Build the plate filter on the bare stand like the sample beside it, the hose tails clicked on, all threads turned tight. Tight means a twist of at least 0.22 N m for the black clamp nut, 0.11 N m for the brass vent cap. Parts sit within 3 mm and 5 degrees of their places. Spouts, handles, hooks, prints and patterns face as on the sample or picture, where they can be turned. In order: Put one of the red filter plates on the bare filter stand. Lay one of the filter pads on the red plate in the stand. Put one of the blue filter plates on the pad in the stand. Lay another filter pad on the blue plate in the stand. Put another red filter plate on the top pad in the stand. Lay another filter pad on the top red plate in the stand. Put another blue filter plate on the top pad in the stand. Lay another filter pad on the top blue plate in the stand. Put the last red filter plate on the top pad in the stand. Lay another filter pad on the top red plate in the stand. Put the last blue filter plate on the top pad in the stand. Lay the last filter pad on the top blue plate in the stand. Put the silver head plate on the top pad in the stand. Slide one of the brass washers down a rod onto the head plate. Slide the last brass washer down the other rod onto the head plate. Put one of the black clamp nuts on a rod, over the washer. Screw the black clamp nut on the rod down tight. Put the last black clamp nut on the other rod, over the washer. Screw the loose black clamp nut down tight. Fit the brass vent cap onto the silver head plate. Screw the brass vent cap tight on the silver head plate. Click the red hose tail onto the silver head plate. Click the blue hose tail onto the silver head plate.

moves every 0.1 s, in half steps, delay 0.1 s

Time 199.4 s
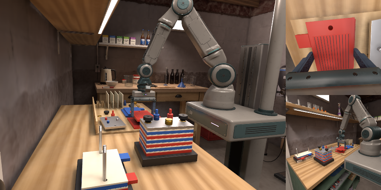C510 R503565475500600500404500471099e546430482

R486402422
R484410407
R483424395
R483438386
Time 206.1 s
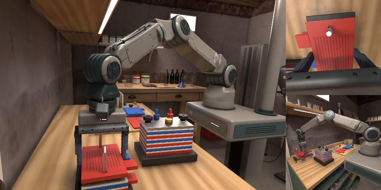C510 R478563356500600500404500470099e528471420

R500506500
hold
hold
hold
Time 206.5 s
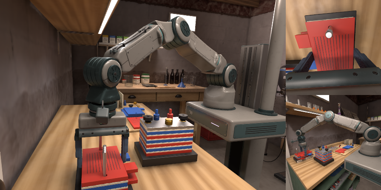C510 R478564356499600501404500471099e528472419

R500498500498500500511
R500494500
R500490500
R500488500
R500488500
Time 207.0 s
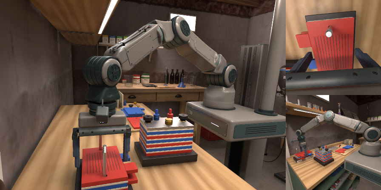C510 R478563356500600501404500471110e528471420

R500488502
R493482519
R483478541
R469476573
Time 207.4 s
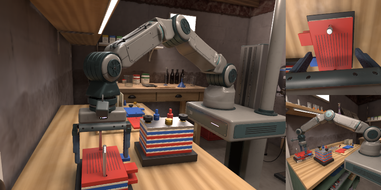C510 R477561357500600501404500470110e528469421

R463478598
R456480617
R457482623498500500500
R456484627
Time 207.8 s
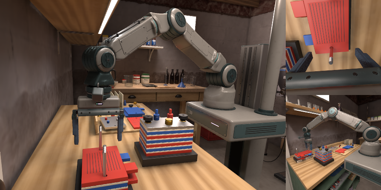C510 R470556375499600500404500470110e526461433

R458484628
R460484628
R462486629
R464488629
